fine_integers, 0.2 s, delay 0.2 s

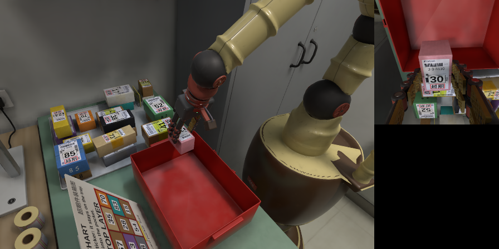R 476 -98 195, 8 -33 -94, 97 23 0, 52. Base. Camera 657 395 672, -28 -71 -65, -94 33 5
47609,-9820,19495,17747,22299,-3078,5186,0,0,0

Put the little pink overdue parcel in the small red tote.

47514,-9789,16421,17816,22198,-3216,4615,14,-7,-1
